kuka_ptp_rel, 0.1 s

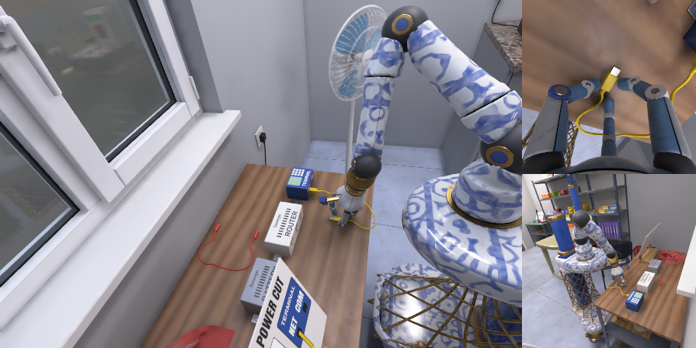R joints 40 52 40 140 58 -36 14, 397 -22 24, 24 -6 -97, 3 -100 7, 30, tips 0 -23 147, 20 11 147, -20 12 147. Torso joints 542. Base. Camera 331 585 771, 36 -67 -65, -93 -34 -16

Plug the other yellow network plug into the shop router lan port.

PTP_REL {A1 0.00, A2 0.48, A3 -0.14, A4 -0.06, A5 -0.54, A6 -0.29, A7 0.30}
GRIP(20.9)
SET_thumb({thumb_x 0.0, thumb_y 3.0, thumb_z 0.0})
SET_index({index_x -2.0, index_y -1.0, index_z 0.0})
SET_middle({middle_x 2.0, middle_y -1.0, middle_z 0.0})
